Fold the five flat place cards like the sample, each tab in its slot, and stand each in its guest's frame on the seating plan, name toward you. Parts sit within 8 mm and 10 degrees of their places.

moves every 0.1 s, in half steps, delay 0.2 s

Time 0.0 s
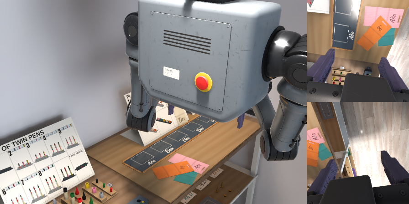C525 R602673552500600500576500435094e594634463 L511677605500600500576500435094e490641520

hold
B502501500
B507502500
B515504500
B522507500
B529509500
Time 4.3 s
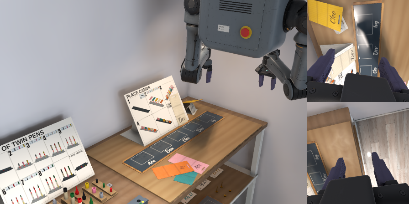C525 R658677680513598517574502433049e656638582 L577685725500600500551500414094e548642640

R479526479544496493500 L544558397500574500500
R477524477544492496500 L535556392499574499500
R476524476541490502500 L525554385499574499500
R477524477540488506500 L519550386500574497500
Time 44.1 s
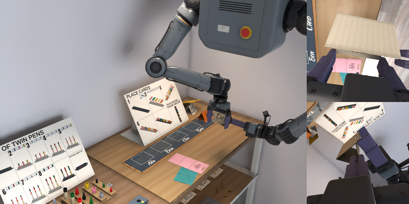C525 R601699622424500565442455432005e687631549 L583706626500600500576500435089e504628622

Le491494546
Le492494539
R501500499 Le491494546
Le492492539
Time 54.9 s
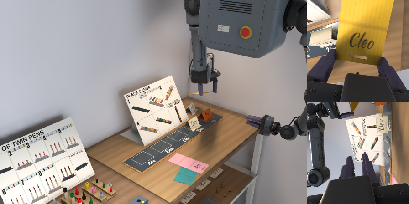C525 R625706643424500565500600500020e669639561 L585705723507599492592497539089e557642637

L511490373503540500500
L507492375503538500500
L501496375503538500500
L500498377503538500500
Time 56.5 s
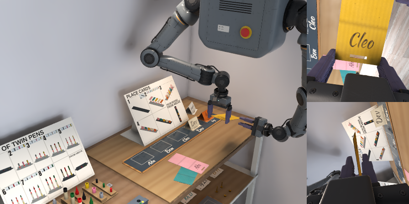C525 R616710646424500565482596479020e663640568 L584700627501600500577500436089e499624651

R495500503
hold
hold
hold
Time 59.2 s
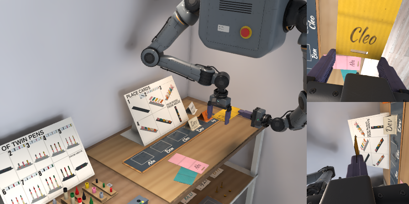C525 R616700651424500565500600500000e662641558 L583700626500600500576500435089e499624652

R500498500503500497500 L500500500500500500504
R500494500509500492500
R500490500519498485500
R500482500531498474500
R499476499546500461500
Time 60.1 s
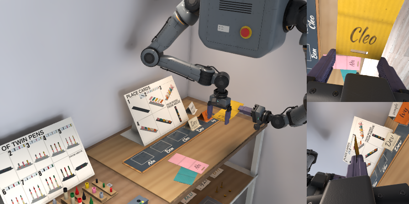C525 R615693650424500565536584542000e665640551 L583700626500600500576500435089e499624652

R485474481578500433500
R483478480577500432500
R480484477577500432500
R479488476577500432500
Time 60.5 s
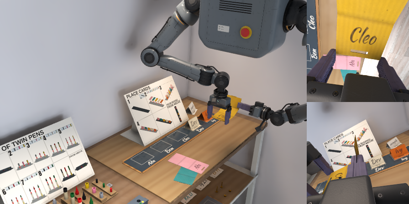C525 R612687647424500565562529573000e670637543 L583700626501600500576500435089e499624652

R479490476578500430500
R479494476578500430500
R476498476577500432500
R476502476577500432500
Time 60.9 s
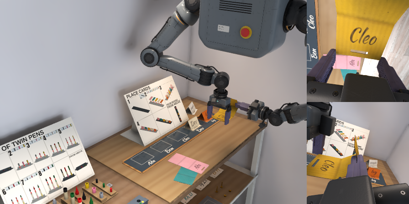C525 R607684641424499565554443562000e675634538 L583700626500600499576499435089e499624651

R477506474577500432500
R479508476577502432500
R476510476577502432500
R477512477576502433500
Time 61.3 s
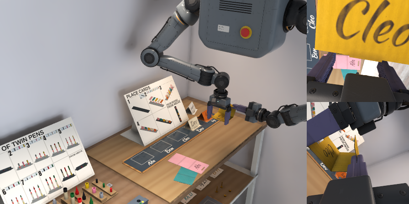C525 R603684636424500564511402513000e680632537 L583701626500600500576500435089e499624652

R479514479572500438500
R482516481565500445500
R485516487551502457500
R490514491538502467500
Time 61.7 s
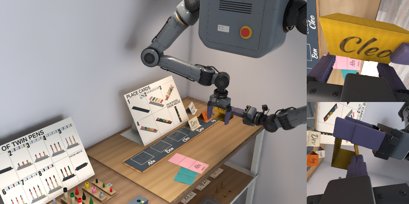C525 R598687630423500564465416459000e683631538 L583700626500600500576500435089e499624652

R494510495524502479500
R497508497515500489500
R497504500
hold
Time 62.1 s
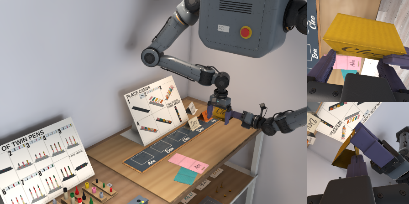C525 R596690628424500565449439440000e683631540 L583700626500600500576501435089e499624653

hold
R499502499507502495500
R497506497513502488500
R496506499515502486500
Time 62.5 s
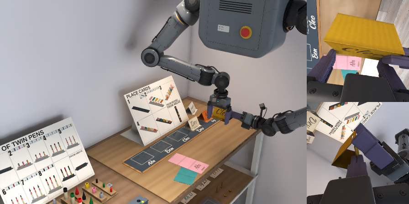C525 R596690628423500564448440439000e683631540 L583700626500600500576501435089e499624653

R496506499515500489500
R499504499509500492500
hold
hold
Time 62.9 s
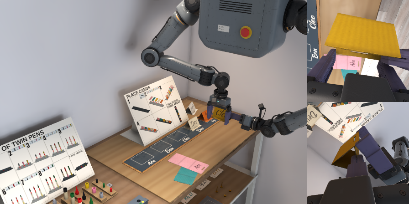C525 R595691627424500565443452433000e683632541 L583701626499600500576501435089e499624653

hold
R500500500
hold
hold
hold
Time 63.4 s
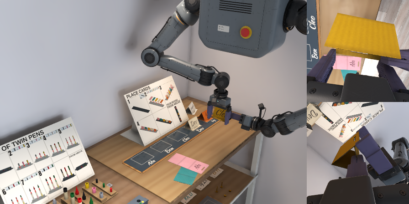C525 R595691627424500565442454432000e683631541 L583701626500600500576500435089e499624653

R500502500500500500510
R500500500500500500507
hold
R505502497
R513502488
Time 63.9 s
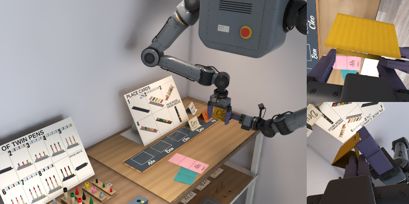C525 R595691627424500565442454433007e683631541 L583700626500600500576500435089e499624653

R523502480
R530500476501500501511
R533502481493500507500 L495504506500494500500
R536508492484500515500 L488508513500486500500
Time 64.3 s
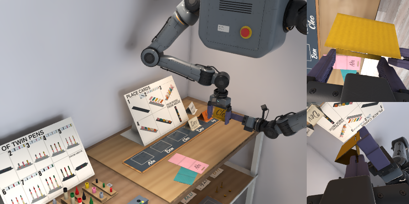C525 R599692624424500565442454432005e684630539 L583700626500600500576500435089e499624652

R545518513465500530500 L476516524499472501500
R554528532447500544500 L467528534499456501500
R555532544437500556500 L456542546500438500500e463474416
R550532550428500562500 L447552560500426500500e474476409
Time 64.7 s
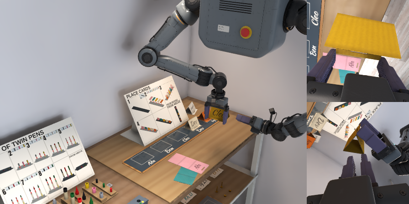C525 R608695625424500565452432444016e686629538 L580703630500600499586500448089e495622647

R543532551422500567500 L440560564497418500500e496482384
R541530550419500570500 L436566563497414500500
R536526543418500571500 L433570560497412500500
R527522535416500570500 L434572565496412499500
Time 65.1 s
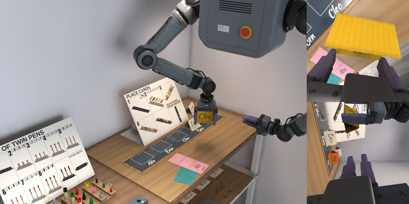C525 R619702635424500565495400493016e683632545 L568715642501600497600499504089e491617624

R520514526416500570500 L437570559496422499500
R512508516416500573500 L442568553496436499500
R505506510416500573500 L452562545497454497500e539532511
R502502504418500571500 L462556536499472499500
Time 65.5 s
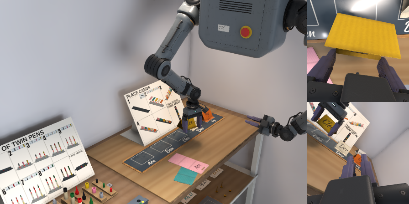C525 R625706642424500565545428552016e678635555 L553731655504600495579500562089e505621603

R500500500418500571500 L472550526499486499500
R501500499418500571500 L484544515
R499500499418500571500 L489532509
R499500499416498573500 L496520504
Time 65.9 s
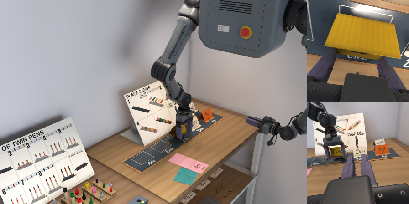C525 R625706643424500565565504576016e673637558 L546744662507600494565500576089e512628607

R499500501418498571500 L499512501
R500500503418500571500 L501506501500500500510
R500500500423500568500e488502516 L500502500
R500500500433500560500
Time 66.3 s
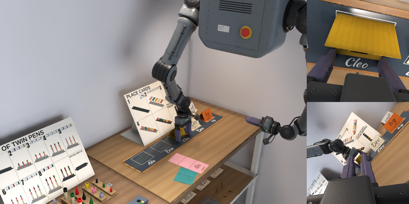C525 R625706643424500565546570554016e669639562 L545748663507600494565500576089e513630610

R501500501449500545500e500500503
R499498501466500529500
R500500497481500515500
hold
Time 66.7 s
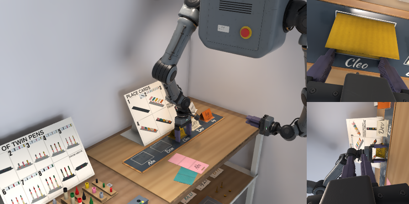C525 R625706644424500565507599509016e667639565 L545748663507600494565500576094e513630610

hold
hold
L500500500501500501500
L504494498506500508500
L512484489512500513500
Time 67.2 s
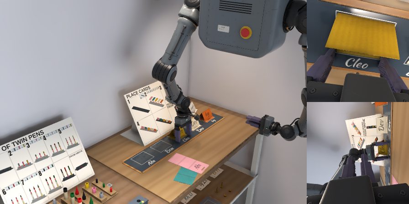C525 R625706643424500565500600500016e667639564 L545748663507600494565500576094e513630610

L529474470509500511500
L547466451
L568464430500498500500
L581466409500496500500e494478468
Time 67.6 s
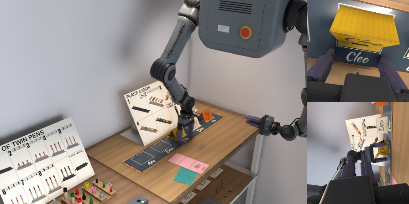C525 R625706643424500565500600500016e667639564 L548745660500600500565500576094e512627606

L583470395500496500500
L576476391500496500500
L569484384500494500500
L560488379e516496479
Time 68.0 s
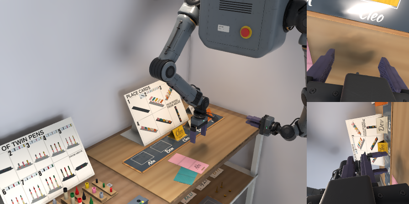C525 R625706643424500565500600500016e667639564 L563738644500600500564500577094e511623599

L541494373501496501500e518494473
L521502371501494501500e519488464
L492510380500494500500e509478463
L465518399500494500500e495474469
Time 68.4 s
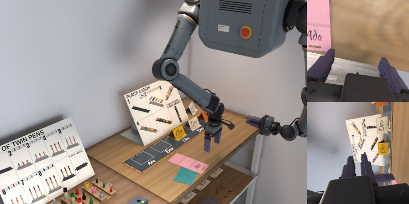C525 R625706643424500565500600500016e667639564 L578734614500600500561500580094e514621593

L448520432
L445518462500498500500
L455514484500498500500
L473510494499498499500
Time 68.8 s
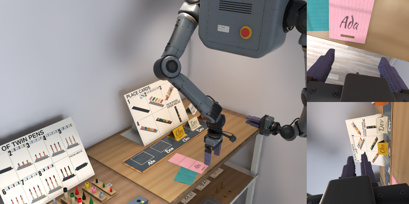C525 R625706643424500565500600500016e667639564 L572738592500600500557500582094e514617587

L489504498
hold
hold
L500500503
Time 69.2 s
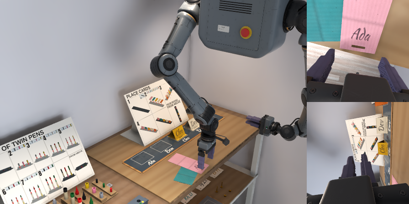C525 R625706643424500565500600500016e667639564 L566740590500600500556500583094e511615586

hold
hold
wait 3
L499516501
L496530502
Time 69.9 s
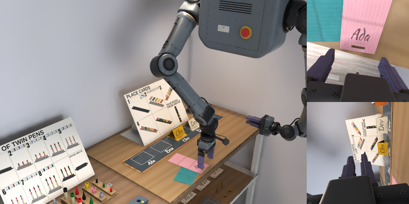C525 R625706643424500565500600500016e667639564 L565740590500600500556500583094e511615586

L497536500
L500534500500498500500
L500524500
L500512500
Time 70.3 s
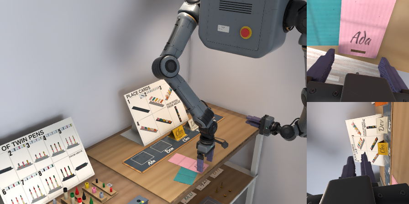C525 R625706643424500565500600500016e667639564 L565744590500600500556500583094e514617588

L499506499
L500506500
hold
L500504500
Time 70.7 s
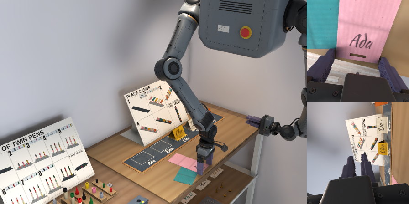C525 R625706643424500565500600500016e667639564 L565749590500600500556500583094e516619588

hold
L500504500500500500497
hold
hold
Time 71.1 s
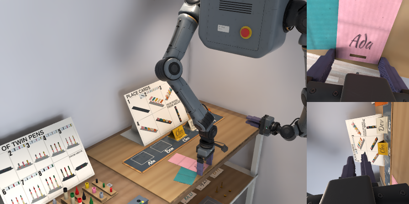C525 R625706643424500565500600500016e667639564 L565749590500600500556500583094e517620588

hold
L501504501501500499497
hold
hold
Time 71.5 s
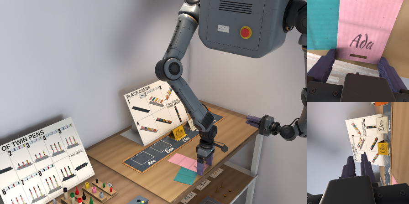C525 R625706643424500565500600500016e667639564 L565750590499600499556501583090e517620588

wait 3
L503494503
L502484504
L500466503e476482497
L500448503501502499500e467474495
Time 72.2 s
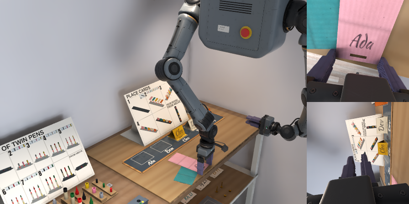C525 R625706643424500565500600500016e667639564 L565749590500600499556501583090e517619588

L503428508500508500500e460468494
L508414515500518500500e456468501
L514412526501536501500e454480518
L519416536501552501500
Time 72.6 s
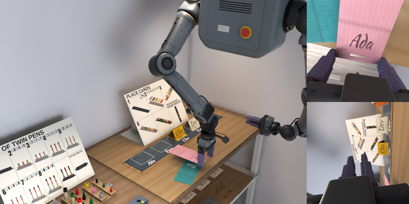C525 R625706643424500565500600500016e667639564 L565735592500600499559500580090e510614587

L527424551500572500500
L532432561500590500500
L535444569500596500500e488548594
L540456573500596500500e503556607
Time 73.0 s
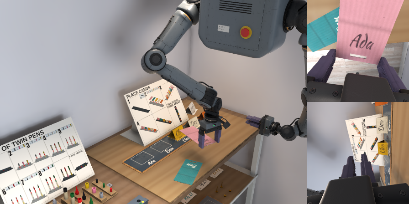C525 R625706643424500565500600500016e667639564 L569719599500600500585500553090e501612594

R492500500 L540470576500596500500e513554614
R483498504 L537480570501594501500
R468498512 L527488559501580501500
R459500519499500499500 L524492548500562500500
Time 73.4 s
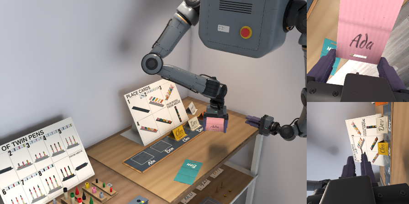C525 R624706643424500565500600500016e667639564 L578708616501600500597499474090e500623617

R460498521 L516496530499542501500
R470500519 L511498518500524500500
R482502514 L506500508500510500500
R488500511500500500484
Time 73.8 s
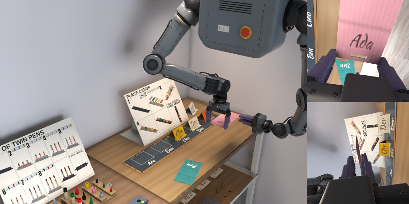C525 R617706647424500565501600500016e662640563 L582707625500600500579500439090e502628632

hold
hold
R500500500
hold
